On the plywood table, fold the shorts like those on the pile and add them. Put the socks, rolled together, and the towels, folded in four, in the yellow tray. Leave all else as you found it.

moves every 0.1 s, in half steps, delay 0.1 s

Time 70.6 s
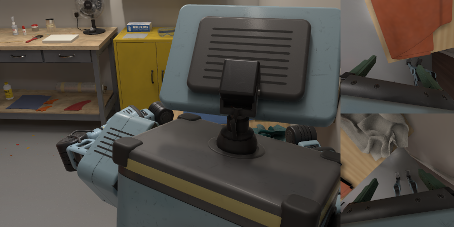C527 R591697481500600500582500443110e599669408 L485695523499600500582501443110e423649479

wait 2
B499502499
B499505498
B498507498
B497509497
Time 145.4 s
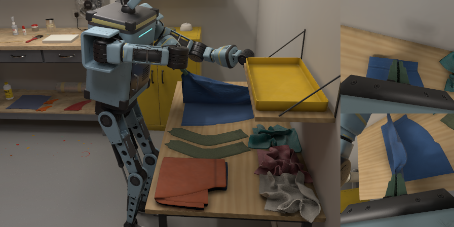C527 R517679722557581512490521403003e504629640 L624705716549587494488500401003e535662764

hold
hold
hold
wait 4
R497514488501506506500 L499506496501500496500
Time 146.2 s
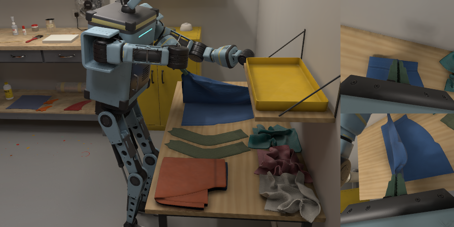C527 R516679722557581512490521403003e504629640 L624705716549587494488500401003e535662764

R497528476503512512500 L500512492505498493500
R496540466503514514500 L499518488506498492500
R497546460503514514500 L498516484506498490500
R496554454503514514500 L496522482504498491500
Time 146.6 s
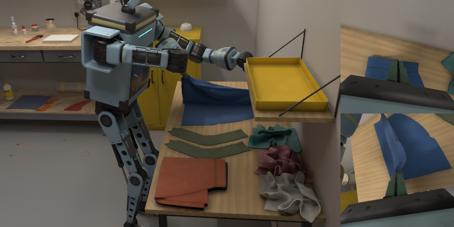C527 R516686716552585509480522404003e502635634 L624708715554584498489504401003e534664762

R495556450501514514500e486528456 L498524482504500491500
R495556450504514516500e483526455 L498526482506500492500
R495556450504516516500e481528453 L498524480506498492500
R493554450503516514500 L498524480506498490500
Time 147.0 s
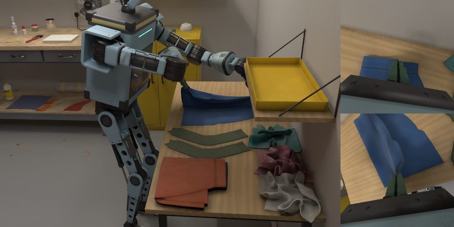C527 R515698706543590506468522408003e498642624 L624713711559581502491509401003e532666758

R493546452503514512500 L498520482504498491500
R492542457508512506500 L496518482505498493500
R495538458513512501500 L498516482505500493500
R495538458514512499500 L497516478505500493500
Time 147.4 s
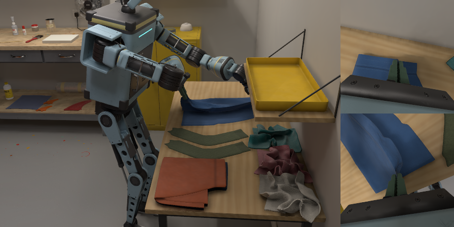C527 R513708696537593506457523413003e493648614 L623718707563577506493513401003e531667753

R494538456514512499500e460520443 L497518478507498494500
R494536454516512496500e458518442 L497518476505498495500
R494536454516512496500 L497516478505500493500
R492536457514512497500 L496520480505500495500
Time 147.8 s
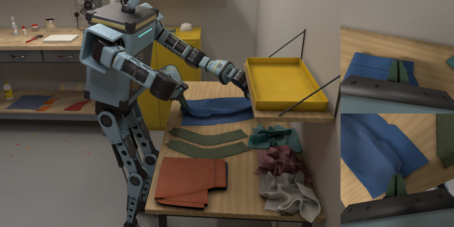C527 R512716686540591513450533420003e483653602 L623721702567574509494517402003e529667747

R495532458514512497500 L497512478505500493500
R495530460516512496500 L498512480505498493500
R495528462516510496500 L496516480505498495500
R494524466514510497500e455508465 L498510482505500495500
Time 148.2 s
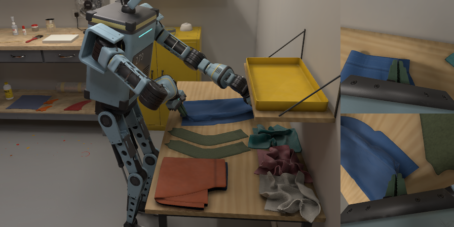C527 R511723677543588520444543429003e472657592 L622725697570570512496521402003e528666739

R496520472514512499500 L499508486505500493500
R498514480514512499500 L500506490505498493500
R496510484514512499500 L498506492505498495500
R498506490 L499502496503500497500
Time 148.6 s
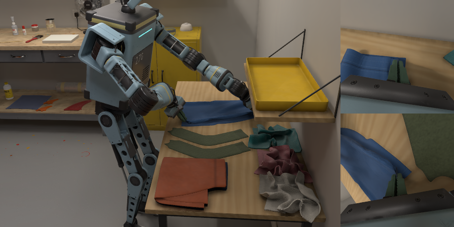C527 R511727672547585525440551439004e464659586 L621727694573567515498525403003e526664732

R499502496504502499500
hold
hold
hold
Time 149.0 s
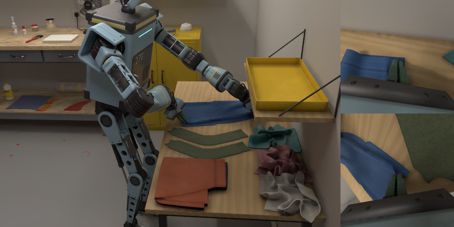C527 R511727671548584527439554442004e462659586 L621727694574566516498526403003e526664732

R498500498498502500510 L502498498500500498509
R497498497498502500520 L501498496500500498521
R497494495500500500500 L499496494
R496490493500500500504 L496494493500500500508
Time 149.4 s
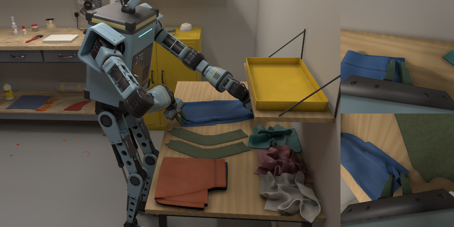C527 R510727671548584526439553442023e462659585 L621727694574565516498525403024e526663732

R494488491 L497492495
R494486491500500500504 L494490493500500500504
R494482491 L494484493
R492478492500500500504 L493480495500500500504
